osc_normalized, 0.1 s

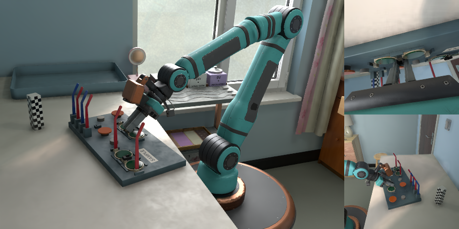R 454 158 40, 70 29 -65, -38 93 0, 14. Camera 545 1182 539, -21 -89 -40, -98 21 4

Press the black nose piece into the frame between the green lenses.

[-0.010, -0.004, 0.035, 0.010, -0.025, 0.000, 0.99]
